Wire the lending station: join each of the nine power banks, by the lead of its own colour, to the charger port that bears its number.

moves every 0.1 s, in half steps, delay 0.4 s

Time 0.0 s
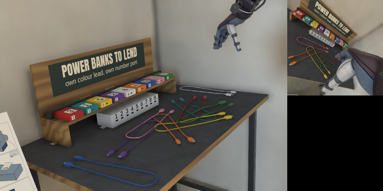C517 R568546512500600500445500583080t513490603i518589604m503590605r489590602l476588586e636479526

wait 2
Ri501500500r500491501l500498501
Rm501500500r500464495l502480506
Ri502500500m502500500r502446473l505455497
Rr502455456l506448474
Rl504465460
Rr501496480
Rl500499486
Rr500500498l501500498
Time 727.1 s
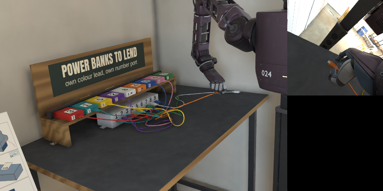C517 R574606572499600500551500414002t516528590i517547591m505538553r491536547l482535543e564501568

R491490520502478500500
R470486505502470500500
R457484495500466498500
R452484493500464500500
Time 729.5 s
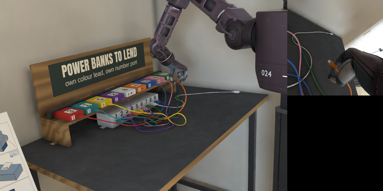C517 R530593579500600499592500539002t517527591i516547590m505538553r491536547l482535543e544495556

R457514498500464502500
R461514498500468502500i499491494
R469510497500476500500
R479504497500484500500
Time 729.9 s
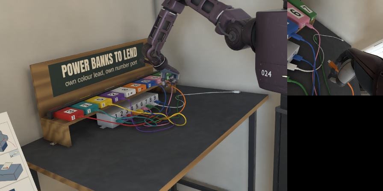C517 R520597579501600500578500563002t517527591i517547591m505538553r491536547l482535543e540499556

R491502497
R500500498500498502500
Rt502510495i496491494
hold
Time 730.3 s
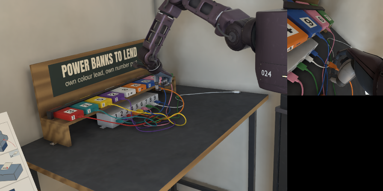C517 R513599579501600500563500578002t516527591i521546590m505538553r491536547l482535543e538502556

hold
Rt503510495i499492496
hold
hold
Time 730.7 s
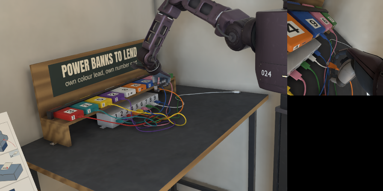C517 R512600579500600500562500579002t516527591i520546590m505538553r491536547l482535543e538502556

hold
R491500505500502502500i497491494
R478502516503502506500
R466506528503504510500
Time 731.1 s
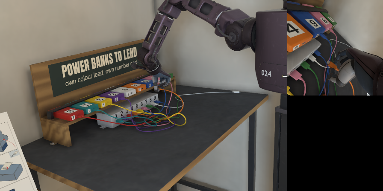C517 R512600579500600500562500579002t517527591i520546591m505538553r491536547l482535543e538502556

R457508535506506513500
R458508533503506510500
R465506526
R476502518
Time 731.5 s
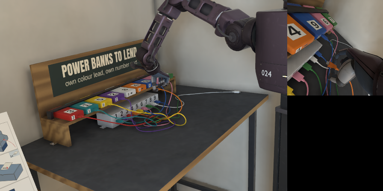C517 R509600582497600501563501578002t517527591i522546590m505538553r491536547l482535543e537504557

R484500513502500502500
R491498505
R498498500t503511494
hold
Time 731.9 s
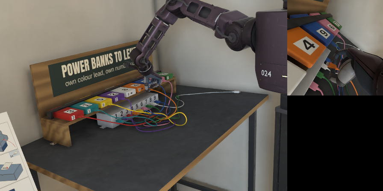C517 R500602589492600502565503576002t517527591i522545590m505538553r491536547l482535543e536510559

hold
hold
R502498498500506500500
R500498498500510500500
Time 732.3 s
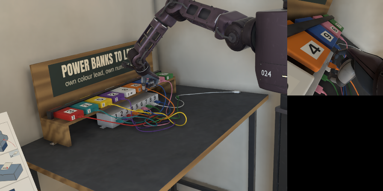C517 R499602590492600503565503576002t517527591i522546590m505538553r491536547l482535543e535511559

R500500498500516500500
R500500498500520500500e490516500
R502500498500520498500
R502500498500514498500e491510495
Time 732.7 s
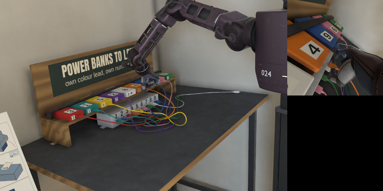C517 R499602590492600503567503574002t517528591i522546590m505538553r491536547l482535543e535512559

R500500498500506500500
hold
hold
R502498498
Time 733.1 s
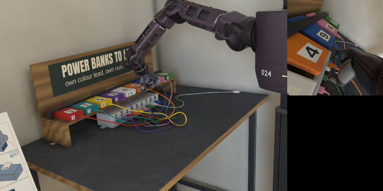C517 R499602590493600504576503565002t517528591i522546590m505538553r491536547l482535543e533514559

hold
hold
R502498500
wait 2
R502498498
hold
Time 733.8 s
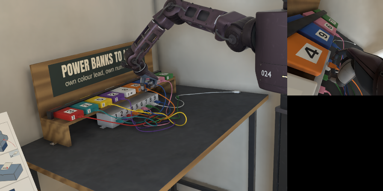C517 R498602590493600504577503564002t517528591i522546590m505538553r491536547l482535543e533514558

R502498498
R500498500
R494498503e493506497
R490498503e489506494
R490498503e487508494
R494500503
R496498503
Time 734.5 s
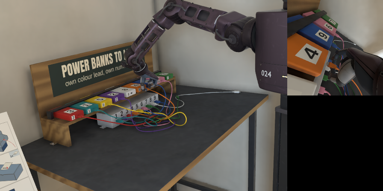C517 R498602590493600504577503564002t517528591i522546590m505538553r491536547l482535543e533514558

hold
hold
hold
R500498498
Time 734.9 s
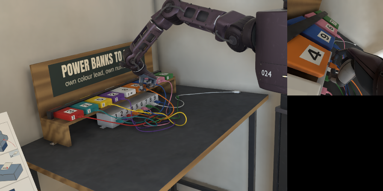C517 R497602591493600504577503563001t516528591i522545590m505538553r491536547l482535543e531515557

R503498495
R503500495
R500502498
R498500500
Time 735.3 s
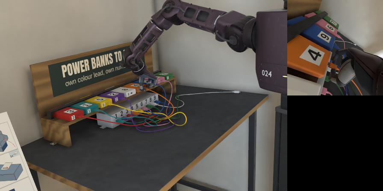C517 R497602591493600504577503564001t516528590i522545590m505538553r491536547l482535543e531514557

R496498503
R496498503
hold
hold
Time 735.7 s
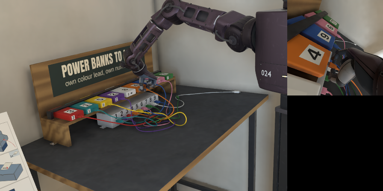C517 R497602591493600504577503564002t516527591i522545590m505538553r491536547l482535543e531514557

R502498498
R505498493
R509498491
R511498490
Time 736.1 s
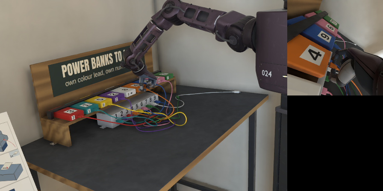C517 R497602591493600504577503564001t516528590i522545590m505538553r491536547l482535543e531515557

R509498493
hold
hold
hold
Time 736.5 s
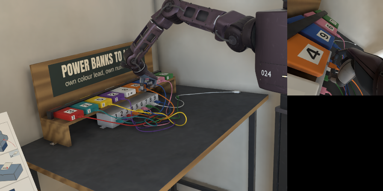C517 R498602590493600504577503564002t517527591i522545590m505538553r491536547l482535543e532513557

R498500498
R494500501
R494500503
R495498505
R494498503
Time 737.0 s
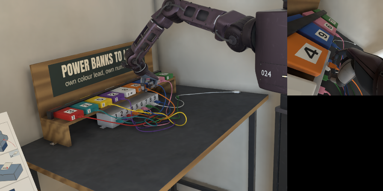C517 R498602590493600504577503564002t517527590i522545590m505538553r491536547l482535543e532513557

R494498503
hold
hold
hold
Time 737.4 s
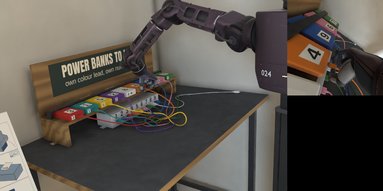C517 R497602591493600504577503563001t516528590i522545590m505538553r491536547l482535543e531515557

R496498501513500508500t504515491i496489493
R496498501525500516500i496488493
R494496499525500518500t505515491
R496498499518500513500i500489494
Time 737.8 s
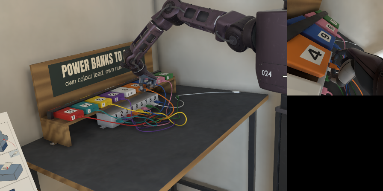C517 R497602591493600504577503563001t516528590i522545590m505538553r491536547l482535543e531515557

R499498504511500506500
R501496508
R499496504
R496496501
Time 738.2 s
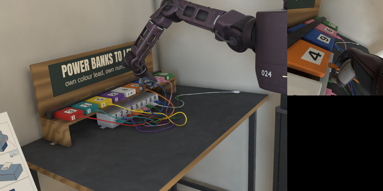C517 R496602591482596520577501564001t516529589i516547591m505538553r491536547l482535543e530511555

Rt504513493
R499498504
hold
hold
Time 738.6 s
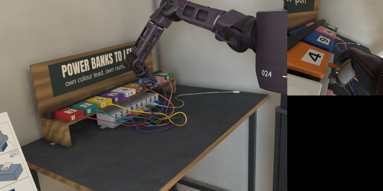C517 R496602592482596521577500564001t516529589i516547592m505538553r491536547l482535543e529511554

R499496504504494499500t504515493i503486491
R497496505506488497500t504516492i503485489
R495496505505486495500
R494498503505486495500t504517491
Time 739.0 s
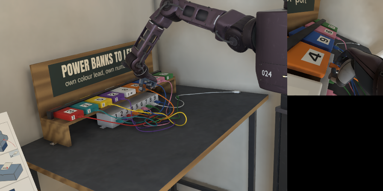C517 R496602592482596521577500564001t516529589i516547592m505538553r491536547l482535543e530511554

R495498505508486497500
R495498509508486497500t504516492
R495496507
R493496505
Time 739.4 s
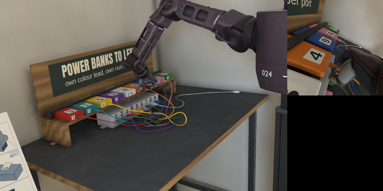C517 R496602592483596523571496571001t516529589i515547592m505538553r491536547l482535543e529511553

hold
hold
hold
R493498505506498497500t504518491i504483487
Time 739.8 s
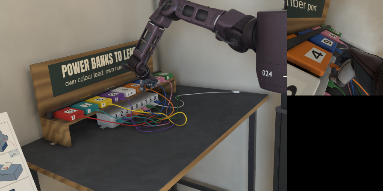C517 R496602593483595525566492574001t516529589i515547592m505538553r491536547l482535543e528511553

R491498505509498493500t505519490i505482486
R490498503511498492500
R490498503509498493500
R495496505509498493500
R495496507509498495500
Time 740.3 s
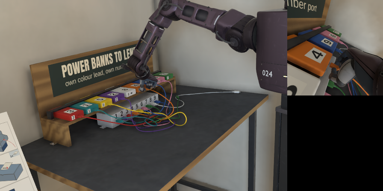C517 R496602593484595527566490575001t515530589i515547592m505538553r491536547l482535543e527512552

R493498505508498497500
R490498503
hold
R492496503500500500500
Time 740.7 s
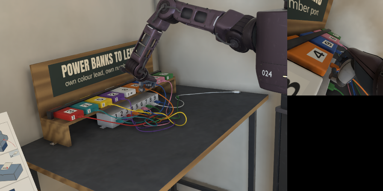C517 R495602593489594533564481574001t515530589i515547592m505538553r491536547l482535543e525514551

hold
hold
R491498505t505519490i505481484
Rt505520489i506480483
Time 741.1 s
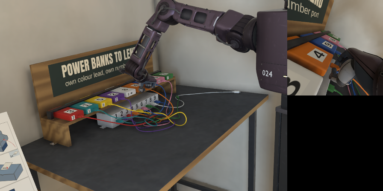C517 R495602593490593535563479574000t515530589i515547592m505538553r491536547l482535543e525514551

R489498506
R487498506
hold
R489498508
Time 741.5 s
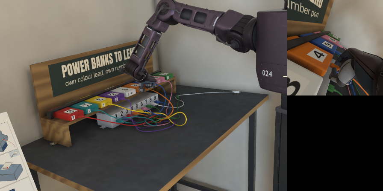C517 R495602593490593535564479574000t515530589i515547591m505538553r491536547l482535543e525515551

R489498506
hold
hold
Rt505515493i504484487
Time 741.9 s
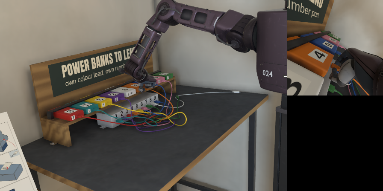C517 R495602594490593535564479574000t514530588i515547591m505538553r491536547l482535543e525515551

R492498503t501505498i501493496
Rt500499500i500501500
R494498503t500497500i500503500
R500500500t501496501i500503499
R505500495i500502500
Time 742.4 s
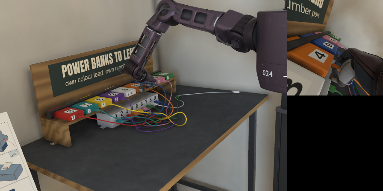C517 R495602594490593535564479574000t514530588i515547591m505538553r491536547l482535543e525515551

R509498493t500498500
R509496493t500501500i499503500m500499503r500499502l500500501
R509496493496500503500t500500501m500500505r500498505l500498504
R509498491491498505500m500500505r500499504l500499503
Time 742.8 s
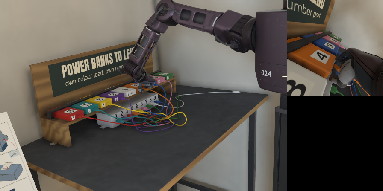C517 R494602595490593535563479574006t514526589i515551591m505538553r491536547l482535543e525515551

R512496488483496509500i500501500m500500505l501498504
R516496487479496511500m500499504r500500502l501499503
R515494490483498511500m500499504l501499503
R511496490489498506500r500500502
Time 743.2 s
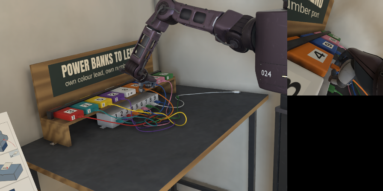C517 R495602593489594534563481575007t514525590i515554591m505538556r491534550l482534545e526512551

R505498495494498503500r500500502
Rl500500501
Rr500500502
hold
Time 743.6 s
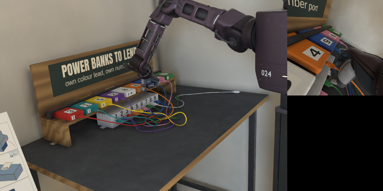C517 R498601591481596522563495578008t514525590i515554591m505537561r491534552l482533549e530506552

Rt500504500i500495500
hold
R500498500
Ri501495500
Rt501501500i501495500
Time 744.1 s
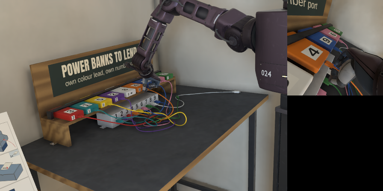C517 R498601591480596520562497578008t514525590i515554591m505537562r492534555l482533550e530506552

Rt501502500
Rt501499500i500499500
Rt500503498i500497498m500500499l500500499
Rt501506496i501494496m500500497r500500497l501500498
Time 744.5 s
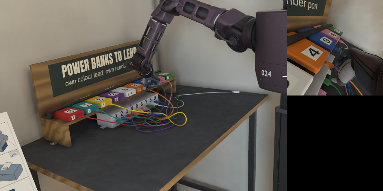C517 R498601591480596520562497578001t514529590i515548592m505537562r492534555l482533550e530506552

Rt500507496i501493496
Rt501507496m500500497l501501498
Rt500507497m500500497r500500498l501500498
R498500500t501507497r500500498
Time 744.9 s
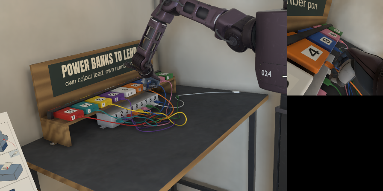C517 R498601591480596520562497578001t514528591i515547592m505537562r492534555l482533550e530506552

R496500503m500500497r500500498l500500498
R492500501t501508497r500500498l500500498
R490500502t502510496i502491495m500500498r500500498
R491500505t502511495i502489494m500500498r500500498l500500498
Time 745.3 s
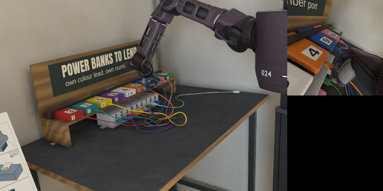C517 R498601591480596520562496578001t514528590i515547592m506537557r492534552l483533547e530506552

R494498511t503513493i503488492m500500498r500501498
R495498507t504514492i502487491m500501498l500501499
R492498501t506516491i502485490
Rr500501499
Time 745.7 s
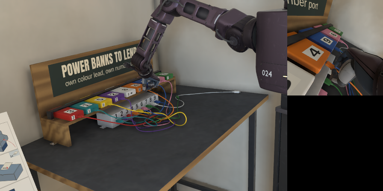C517 R497601591480596520562497578001t512528591i516547592m506537555r492534549l482533545e530507553

Rl500501499
R494500503i503486490
hold
hold
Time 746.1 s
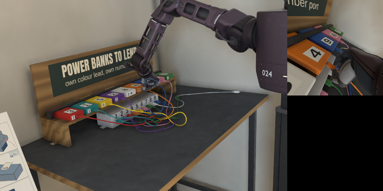C517 R497601592480596520562497578002t511528591i515547592m506538553r492535548l482534544e530507553

hold
R492498503491500507500
R491498505482500515500
R486496504478500517500
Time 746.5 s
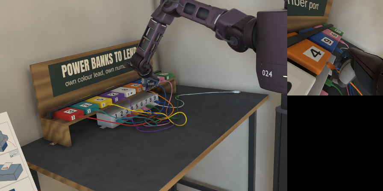C517 R497602592480596520562497578002t511528591i516547592m506538553r492535547l482535543e530508553

R484496504480500515500
R487496508495500505500
R492496511509500495500
R491498507516500487500t509516490i503486491r499501499
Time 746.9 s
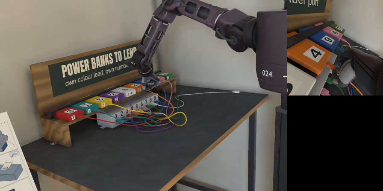C517 R496602591473596510562510578002t511528591i516547592m506538553r492535547l482535543e533506555

R488498504518500487500
R488498502518500487500
R488498500520500487500
R490500502520500485500
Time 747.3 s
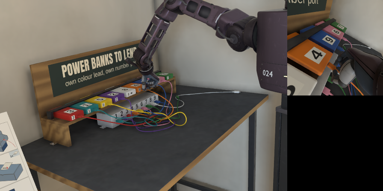C517 R496601592475596512562507578002t509528591i516547592m506538553r492536547l482535543e533506554

R494500501518500485500t504515492
R496498501502500500500
R496498503484500515500
R496498503484498513500
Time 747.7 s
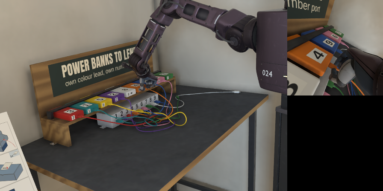C517 R495601593484596525562490578002t515529589i515548593m506538553r491536547l482535543e528510553

R496498501493498505500
hold
hold
R492498501491500507500
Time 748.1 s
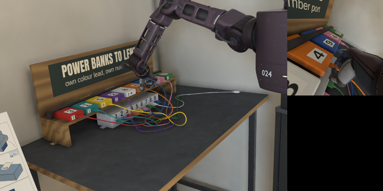C517 R495601593481596520562496578002t515528590i515548592m506538553r491536547l482535543e530509553

R490498503482500515500
R486498504478500517500t503514494
R484500504482500515500
R485500506495500505500
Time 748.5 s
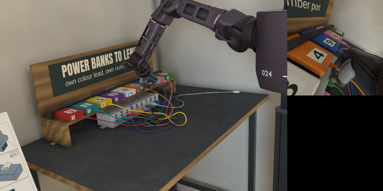C517 R495601593479596517562500578001t515529590i515548592m506538553r491536547l482535543e531508554

R487500508509498495500
R489498506517498489500
R488498502518500487500
R488498500518500485500
